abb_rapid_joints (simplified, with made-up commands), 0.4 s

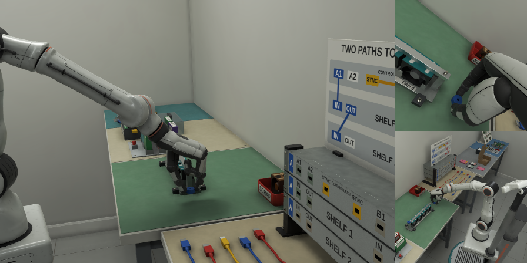R joints 20 2 122 12 20 -28, 595 -149 48, 5 -1 -100, 98 -21 5, 8, tips 21 45 176, 22 86 178, 9 62 91, -14 59 81, -31 58 73. Torso joints 407. Base. Camera 120 -1239 530, 41 88 -25, 90 -43 -4
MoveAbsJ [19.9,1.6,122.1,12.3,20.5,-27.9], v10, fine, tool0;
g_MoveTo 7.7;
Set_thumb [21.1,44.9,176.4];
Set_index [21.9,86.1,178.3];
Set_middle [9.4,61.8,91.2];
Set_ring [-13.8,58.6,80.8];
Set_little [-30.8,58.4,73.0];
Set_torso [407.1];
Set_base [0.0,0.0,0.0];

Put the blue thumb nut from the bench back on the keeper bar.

MoveAbsJ [17.6,-3.0,115.6,-0.4,32.8,-19.7], v200, fine, tool0;
g_MoveTo 0.0;
Set_thumb [22.6,56.4,173.7];
Set_index [23.7,75.0,175.2];
Set_middle [9.4,64.0,88.8];
Set_ring [-14.9,60.5,79.8];
Set_little [-30.9,59.5,71.8];
